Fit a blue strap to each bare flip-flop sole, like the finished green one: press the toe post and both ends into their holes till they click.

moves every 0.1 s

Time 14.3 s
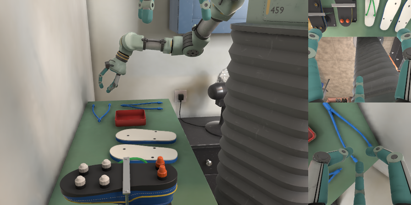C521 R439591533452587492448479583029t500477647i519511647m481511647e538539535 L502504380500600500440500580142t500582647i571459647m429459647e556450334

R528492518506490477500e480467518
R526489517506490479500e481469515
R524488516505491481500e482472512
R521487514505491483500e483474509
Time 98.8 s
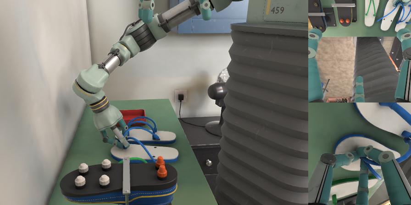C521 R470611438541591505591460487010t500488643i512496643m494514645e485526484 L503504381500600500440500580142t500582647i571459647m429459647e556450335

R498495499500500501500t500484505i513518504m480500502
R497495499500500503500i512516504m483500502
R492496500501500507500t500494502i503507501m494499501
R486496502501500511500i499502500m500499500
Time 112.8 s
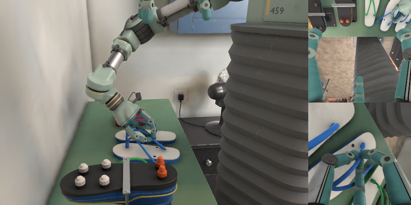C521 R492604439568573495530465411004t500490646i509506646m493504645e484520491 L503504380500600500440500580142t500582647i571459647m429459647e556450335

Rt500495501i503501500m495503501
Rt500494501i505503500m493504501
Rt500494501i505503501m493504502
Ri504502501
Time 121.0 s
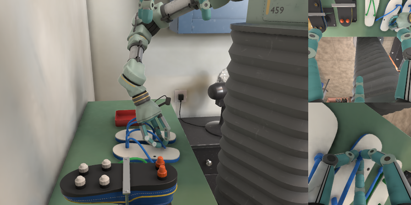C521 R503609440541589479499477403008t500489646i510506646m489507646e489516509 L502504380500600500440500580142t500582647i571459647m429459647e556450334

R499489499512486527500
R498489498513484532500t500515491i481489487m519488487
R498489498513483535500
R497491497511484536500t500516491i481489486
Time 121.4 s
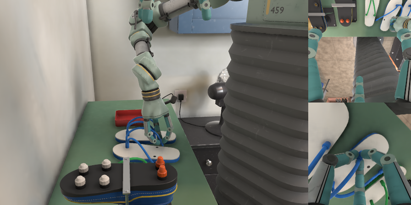C521 R502607440519598493517490402007t500489646i510506646m489507646e487515504 L503504380500600500440500580142t500582647i571459647m429459647e556450334

R497493497508486533500i480489486m520488486
R497494497506488529500t500517490i479488485m522487485
R497497498504490522500
R498498499503493516500t500518490i478488484m522486484
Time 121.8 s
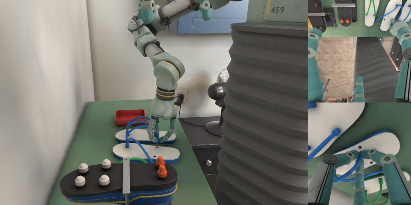C521 R499606440483599502533508406007t500489646i510506646m489507646e486520498 L503504380500600500440500580142t500582647i571459647m429459647e556450335

hold
R500499500
hold
hold
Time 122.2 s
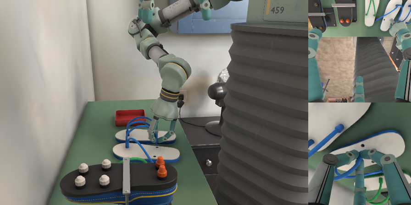C521 R498606440475597503535512407007t500490646i509506646m489507646e487521497 L503504380500600500440500580142t500582647i571459647m429459647e556450335

hold
R503500502
R505502504
R505505504
R504507503
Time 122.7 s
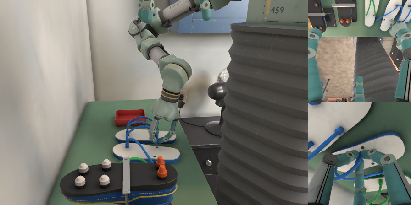C521 R499607441475597503535512407007t500490646i509506646m489507646e487522497 L503504380500600500440500580142t500582647i571459647m429459647e556450335

R503507501
R502506500
R502505500
R501505500
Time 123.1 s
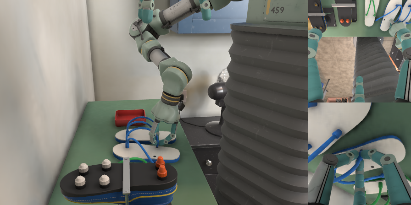C521 R499609441475597503535512407007t500490646i509506646m489507646e488523497 L503504380500600500440500580142t500582647i571459647m429459647e556450335

R502505501
R502505501
R502504501
hold
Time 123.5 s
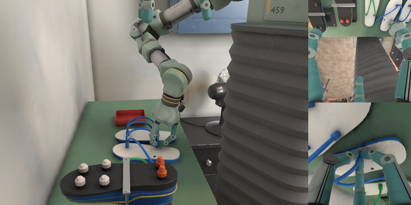C521 R499610441475597503535512407007t500489646i509506646m489506646e488524497 L503504380500600500440500580142t500582647i571459647m429459647e556450335

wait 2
R501503501t499525484i471483475m530483475
R501504501t499526482i469482473m532482473
R501506501t499527482i469482472m532482472
R501506502t499526482
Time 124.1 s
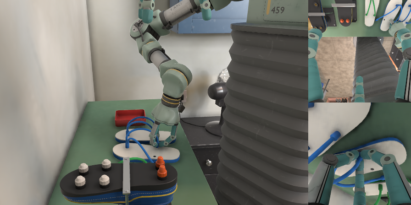C521 R499611441475597502536512407006t500490646i509505645m489506645e488524497 L503504380500600500440500580142t500582647i571459647m429459647e556450335

R501507502
R501508502
R501507502
R502507502
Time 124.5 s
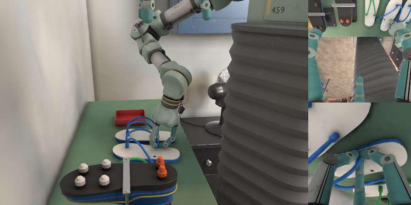C521 R499612441475597502536511407006t500490646i509505645m489506645e488525497 L503504380500600500440500580142t500582647i571459647m429459647e556450335

R502508502
R502509503
R502509503
hold
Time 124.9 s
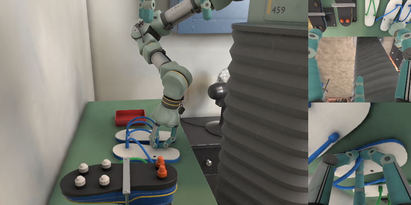C521 R499612441475597502536511407006t500490645i509505644m489506645e489525497 L503504380500600500440500580142t500582647i571459647m429459647e556450335

hold
R501503501t500521487i476486481m526486481
R501497499t500507496i491495495m510495495
R501495499t500499500i501500500m500500501
R502493498t500498500i501501500m499501500
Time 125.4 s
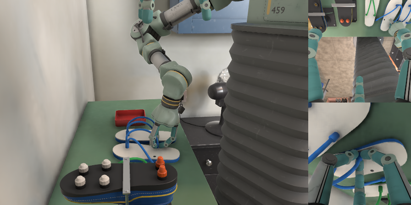C521 R499612441475597503536512407009t500488646i510505645m488507646e488525497 L502504380500600500440500580142t500582647i571459647m429459647e556450335

R506490498t500497500i502501500m498501500
R512486498t500497499i502501499m497501499
R520479497m498501499
R525473496t500497500i502501500m498501500
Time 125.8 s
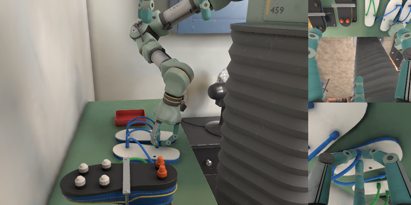C521 R501610441475597503535512407014t500485645i512507645m486508645e488524497 L502504380500600500440500580142t500582647i571459647m429459647e556450335

R519468495498502496500t500497501i503502501m499501501
R509465494495505491500t500497501i503502502m499501501
R498465493490511483500i503502502m499501501
R491466491486515476500
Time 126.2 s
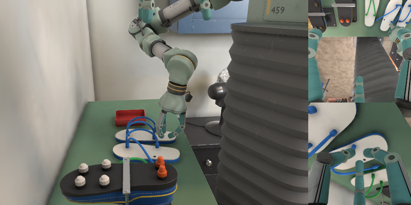C521 R506599439482598500532506406020t500482646i515509646m484509646e486520498 L503504380500600500440500580142t500582647i571459647m429459647e556450335

R486470488483520472500
R482474483482522470500t500499500i501501500
R478481477482524469500
R475489473482525469500
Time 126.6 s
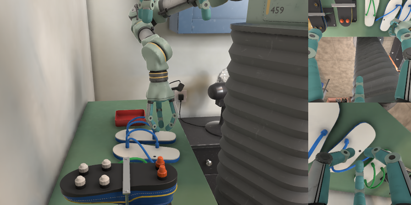C521 R502592435511598485510483402022t500481646i516510647m484509646e487509509 L503504381500600500440500580142t500582647i571459647m429459647e556450335

R472499471484525470500
R473508471486524472500
R476517475489521476500
R481521479491517480500
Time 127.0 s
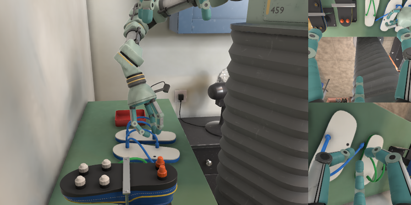C521 R494593425534587465478471407023t500480646i517510647m484509646e487510508 L502504380500600500440500580142t500582647i571459647m429459647e556450334

R487523486494511486500
R493520491
R497514495
hold
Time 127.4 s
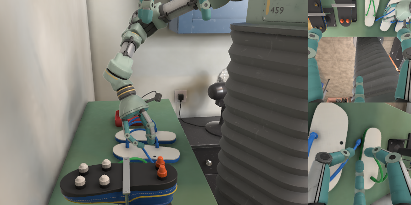C521 R491599422540581457466470411023t500480646i517510647m484509646e487516504 L502504380500600500440500580142t500582647i571459647m429459647e556450334

R501502499500501500500
hold
hold
hold
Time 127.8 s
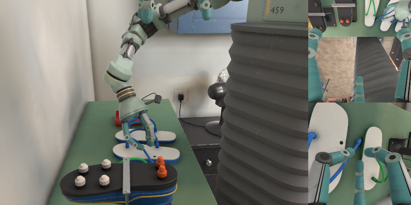C521 R491600421540581457465470411023t500480646i517510647m484509646e487517504 L503504380500600500440500580142t500582647i571459647m429459647e556450334

R502503499497496497500
R503509498494493494500
R503517497492491493500
R504522498493492493500t500503500i498498500m502499500
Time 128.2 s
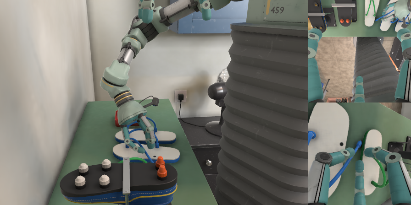C521 R491603421547576455469467411023t500481646i517510647m484509646e488520502 L503504380500600500440500580142t500582647i571459647m429459647e556450334

R504522497t500502499i496498498m503498498
R504520499t500502500i497498500m502499500
R503513499t500504500i496498500m503498500
R502507500t500503501m502499501
